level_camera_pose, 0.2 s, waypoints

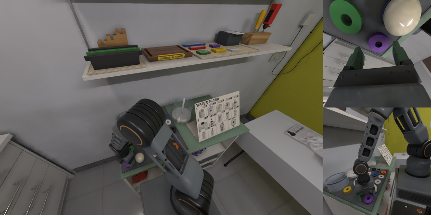R -213 689 269, 0 100 -1, 88 0 -48, 73. Base. Camera 744, 0 68 73, 100 0 0
R447672317500600499588500452073 B500500500

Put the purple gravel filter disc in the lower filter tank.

R447677317
